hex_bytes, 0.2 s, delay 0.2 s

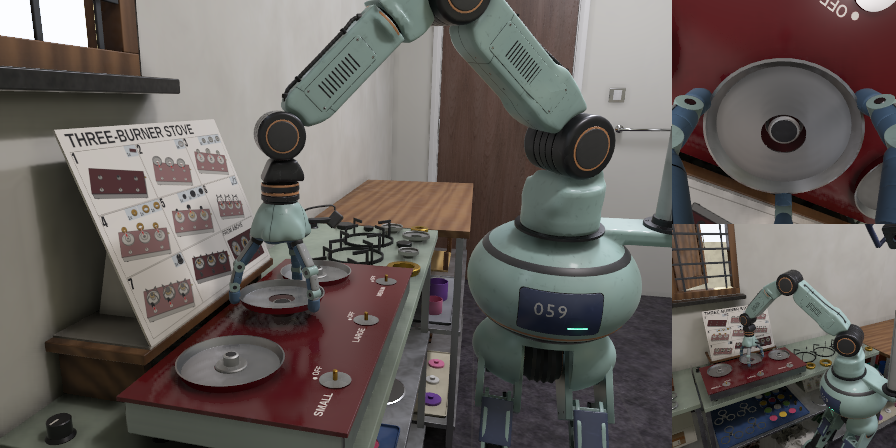R -88 301 814, -1 100 0, -25 0 -97, 133, tips 0 -75 147, 64 36 147, -65 37 147. Base. Camera 408, 0 23 97, 100 0 0

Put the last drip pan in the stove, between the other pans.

7FD8018488008008002B3800800800800800800800800800800800800
